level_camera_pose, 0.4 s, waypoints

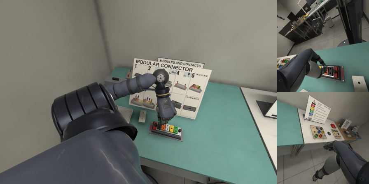R 495 309 -204, 0 100 0, 86 0 52, 96, tips 15 -12 123, 21 106 124, 4 106 125, -13 107 122, -28 104 102. L 110 533 274, 0 100 -2, -28 2 96, 0, tips 15 -38 123, 16 -55 125, 7 -45 63, -11 -43 56, -22 -42 51. Base. Head 59 49. Camera 646, 0 75 66, 100 0 0
R624577199500600500586500552096t500500500i500500500m500500500r500500500l500500500 L528633318500600498472502596000t500500500i500500500m500500500r500500500l500500500 B500500500 E500500

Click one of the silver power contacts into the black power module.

R623577199 L528634318501600497472503596000t501497499i501505499m500500501l501500500 E497500
